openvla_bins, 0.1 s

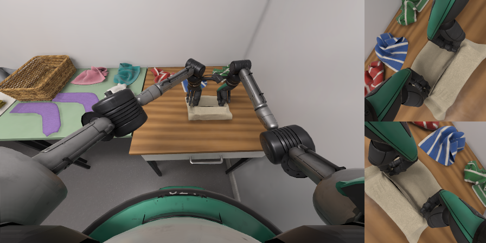R 222 -88 669, 13 89 44, -23 -40 89, 0, tips 14 52 119, 20 56 126, 3 56 125, -13 51 122, -28 53 109. L 68 -88 663, -14 86 50, -29 45 -85, 0, tips 15 -47 121, 23 -57 126, 3 -54 125, -13 -50 122, -28 -52 109. Base. Head 0 52. Camera 1346, 0 -57 -82

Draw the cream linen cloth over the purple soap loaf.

128 127 129 131 127 128 53 128 122 129 128 132 128 128 130 128 128 132 129 129 132 128 128 127 129 131 128 128 51 128 135 129 128 123 128 128 125 128 128 125 128 128 125 127 128 128 128 128 128
